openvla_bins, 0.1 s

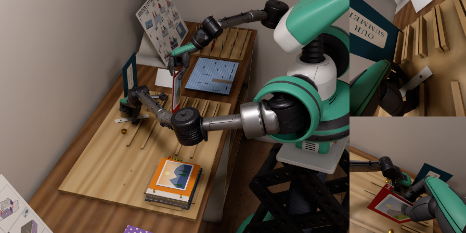R 11 -151 1688, -10 94 33, -96 -18 22, 0, tips 15 38 124, 24 53 126, 6 54 125, -10 43 56, -22 42 51. L -174 13 1843, -16 81 56, 24 58 -78, 8, tips 18 -30 107, 18 -63 107, 7 -44 69, -10 -40 61, -21 -40 55. Base. Camera 1923, 0 -80 -60

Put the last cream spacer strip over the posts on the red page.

128 128 128 128 128 128 0 128 128 128 128 128 128 128 128 128 128 128 128 128 128 128 128 128 128 128 128 128 0 128 127 128 128 128 128 128 128 127 128 128 128 128 128 128 128 128 128
